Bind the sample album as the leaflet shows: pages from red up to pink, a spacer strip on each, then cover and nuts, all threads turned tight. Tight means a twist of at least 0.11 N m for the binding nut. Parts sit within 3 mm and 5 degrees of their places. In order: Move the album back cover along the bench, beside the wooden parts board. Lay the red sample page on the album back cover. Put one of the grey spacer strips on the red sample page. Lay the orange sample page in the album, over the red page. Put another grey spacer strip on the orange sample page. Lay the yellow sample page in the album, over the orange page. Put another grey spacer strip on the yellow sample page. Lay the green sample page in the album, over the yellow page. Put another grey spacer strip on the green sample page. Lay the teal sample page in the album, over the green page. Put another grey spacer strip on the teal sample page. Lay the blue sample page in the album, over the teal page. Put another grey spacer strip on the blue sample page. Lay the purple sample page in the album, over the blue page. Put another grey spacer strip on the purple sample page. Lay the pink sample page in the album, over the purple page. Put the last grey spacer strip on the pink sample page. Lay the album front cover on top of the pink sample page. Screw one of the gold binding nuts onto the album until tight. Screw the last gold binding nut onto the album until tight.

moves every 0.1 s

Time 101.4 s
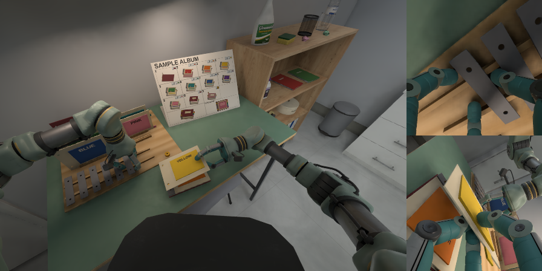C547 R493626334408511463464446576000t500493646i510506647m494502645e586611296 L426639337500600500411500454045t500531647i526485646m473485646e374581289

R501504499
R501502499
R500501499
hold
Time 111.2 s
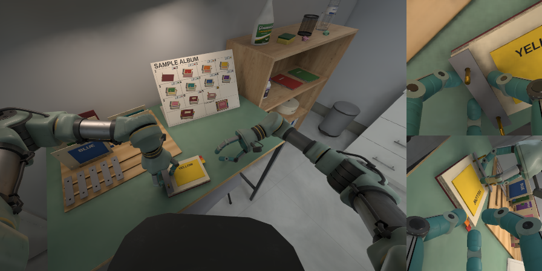C547 R513628342412533466453448571022t500481647i516509647m484509647e595599299 L461637323504600501591496542035t500526646i522488646m478487646e390568309

hold
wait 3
L501498498
L500492499
L499484499500499500500t500496500i496502500m504503500
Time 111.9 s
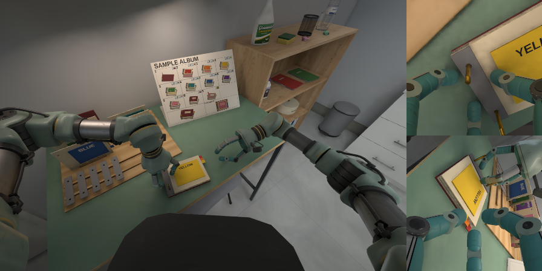C547 R513628342412533466453448571022t500481647i516509647m484509647e595599299 L461637323503600501590496542043t500530647i526485647m475485647e390567309

L494473501500496500500t500489500i491505500m505503500
L487465503500491500500t500490500i494503500
L473460507501484500500t500495500i496503500m505503500
L460461511501476500500t500498500i497502500m505503500
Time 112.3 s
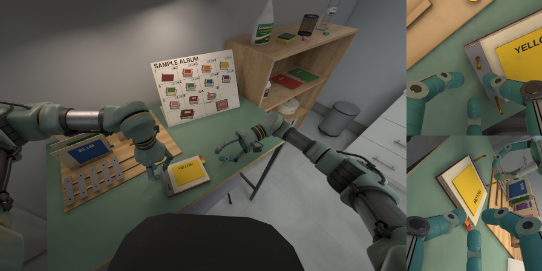C547 R513628342412533466453448571022t500481647i516509647m484509647e595599299 L456626324503600502586496551028t500520647i519489647m479488647e386561306

L448465515501468500500t500497499i496503498m504503498
L440470518501462500500t500499500i498501500m503502500
L436473519501459500500
L435474519501459500500
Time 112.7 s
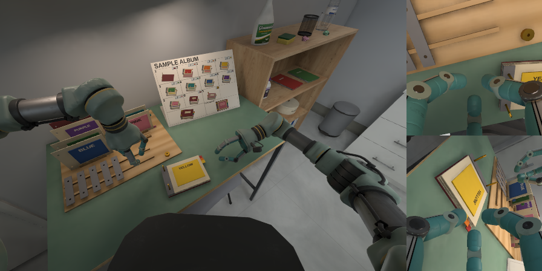C547 R513628342412533466453448571022t500481647i516509647m484509647e596599299 L437615330502600505557495582022t500519646i517491646m483491647e374556294

L436474520501459500500
L437475520501459500500
L437477520501460500500
L436480519501460500500
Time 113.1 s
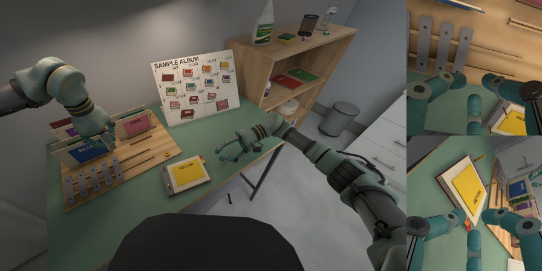C547 R513628342412533466453448571022t500481647i516509647m484509647e596599299 L414607338501600506511494599022t500519647i517490647m484491647e366553282

L436485519501460501500
L437490519501461501500
L443494518501464501500
L450497515501468500500
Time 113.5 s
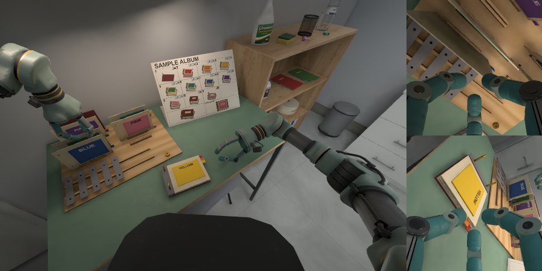C547 R513628342412533466453448571022t500481647i516509647m484509647e596599299 L394603344498600506469493595022t500519647i517490647m484491647e363553277

L463498511501476501500
L475498507501484501500
L488498503501492501500
hold
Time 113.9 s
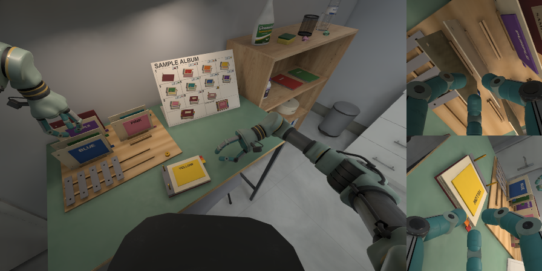C547 R513628342412533466453448571022t500481647i516509647m484509647e596599299 L380603348496600506443492582022t500519647i517490647m484491647e363553277

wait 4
L502498499
hold
hold
L502500499
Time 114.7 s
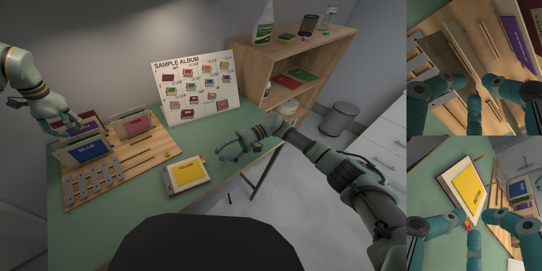C547 R513628342412533466453448571022t500481647i516509647m484509647e596599299 L380603348496600507443492582022t500519647i517490647m484491647e363553277

L501504499
L501510500499500500500
L500515500
L500517501
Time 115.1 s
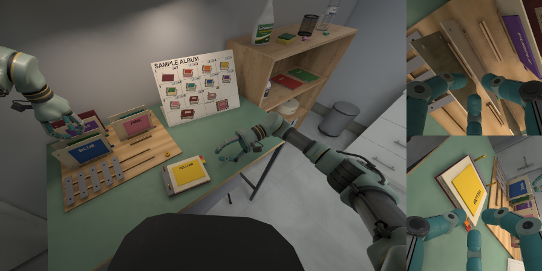C547 R513628342412533466453448571022t500481647i516509647m484509647e596599299 L380606349496600506443493582022t500519647i517490647m484491647e363554277

L500518500
L500514500500500499500
L500510499t500496500i496502500m504502500
Lt500495500m505503500
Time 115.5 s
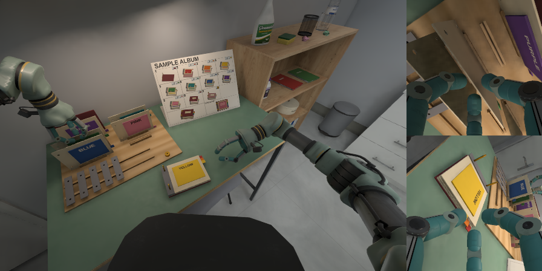C547 R513628342412533466453448571022t500481647i516509647m484509647e596599299 L380613349497600505443494582019t500517647i515491647m485492647e363556277

L501500499t500495500i495503500m505503500
Lt500495500i495503500m505503500
Lt500495500i495503500m505503500
Lt500495500i495503500m506503500
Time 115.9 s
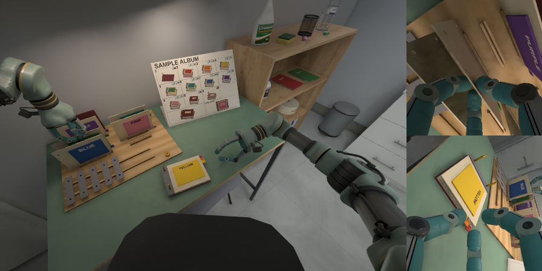C547 R513628342412533466453448571022t500481647i516509647m484509647e596599299 L380613349497600505443494582006t500511647i510494647m491495648e363557277

Lt500495500i495503500m506503499
Lt500500499i495503500
Lt500494496i492505495m508506494
Lt500488492i486509489m514510489
